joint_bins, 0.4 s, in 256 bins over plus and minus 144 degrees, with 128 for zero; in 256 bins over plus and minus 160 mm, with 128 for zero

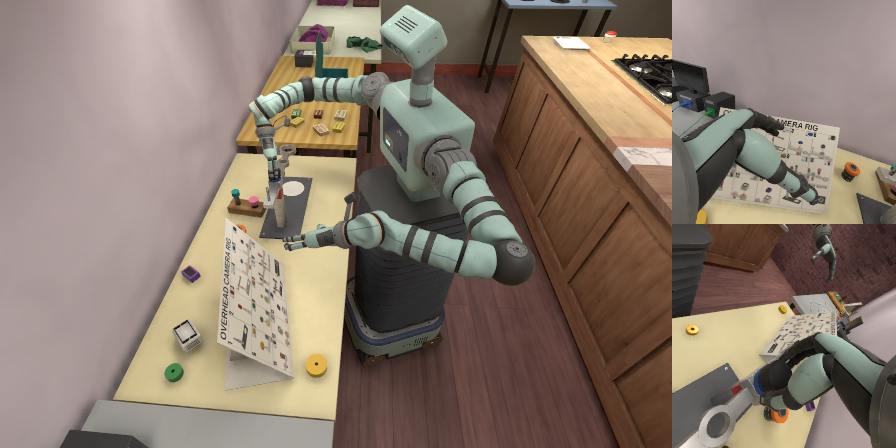R joints 60 61 -45 105 123 -81 -9, 458 -149 1028, 0 -1 -100, 13 99 -1, 46, tips 13 10 105, 17 69 105, 3 68 105. L joints 6 88 -3 131 72 -34 102, 442 250 1102, 25 -78 -57, -96 -29 -2, 81, tips 13 10 103, 18 -89 104, 3 -89 105. Torso joints 289. Base. Camera 540 883 1762, -20 -68 -70, -96 29 -1

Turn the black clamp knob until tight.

137 118 123 110 154 97 101 114 128 132 128 128 124 128 129 124 128 128 128 128 128 128 128 128 255 128 128 128 128 128 128 128 128 128 128 128 128 128
